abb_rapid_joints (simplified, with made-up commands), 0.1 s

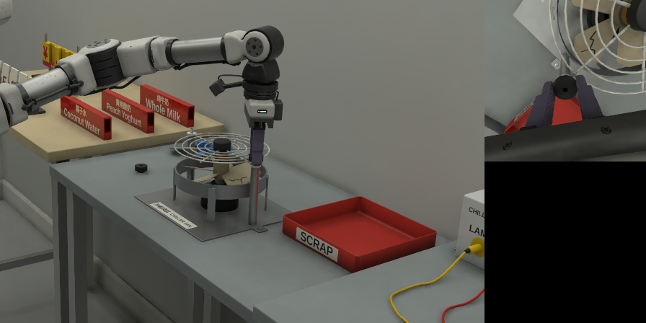R joints 7 103 80 76 79 102 146, 643 -425 153, 0 0 -100, 79 62 0, 29. Torso joints 544. Camera -665 -1216 667, 80 50 -33, 55 -84 5
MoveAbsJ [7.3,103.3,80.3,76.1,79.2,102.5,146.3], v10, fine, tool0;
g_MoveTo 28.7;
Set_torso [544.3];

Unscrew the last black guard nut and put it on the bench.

MoveAbsJ [7.1,104.3,81.7,76.0,77.8,101.4,120.1], v60, fine, tool0;
g_MoveTo 17.9;
